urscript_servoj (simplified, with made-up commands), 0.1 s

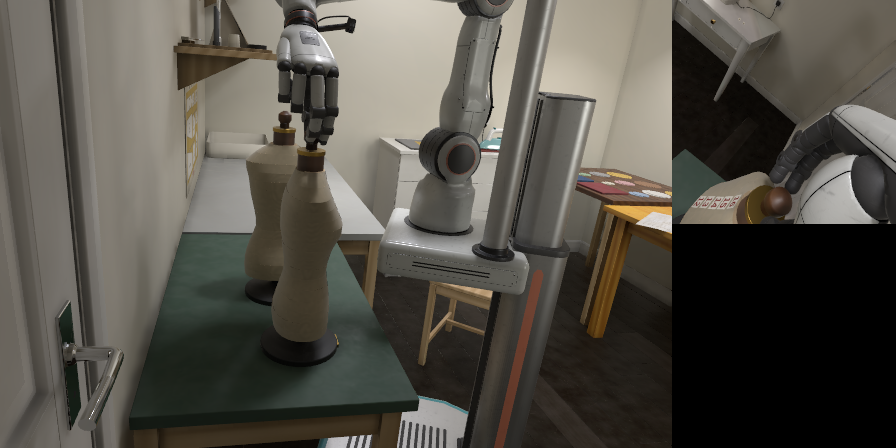R joints -27 -11 111 7 98 -129, 325 283 470, 2 1 -100, -48 88 0, 38, tips 21 37 176, 34 96 178, 8 96 178, -14 57 94, -30 55 85. Torso joints 584. Base. Camera 86 1209 608, 18 -93 -32, -97 -22 8
servoj([-0.4672, -0.1867, 1.9432, 0.1304, 1.7119, -2.2472])
rq_move(184)
set_thumb([0.021, 0.037, 0.176])
set_index([0.034, 0.096, 0.178])
set_middle([0.008, 0.096, 0.178])
set_ring([-0.014, 0.057, 0.094])
set_little([-0.030, 0.055, 0.085])
set_torso([0.584])
set_base([0.000, 0.000, 0.0000])

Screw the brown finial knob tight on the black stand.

servoj([-0.5085, -0.0393, 1.8010, -0.0596, 1.9945, -2.6411])
set_thumb([0.022, 0.037, 0.176])
set_little([-0.030, 0.056, 0.085])
set_base([0.000, 0.000, -0.0001])
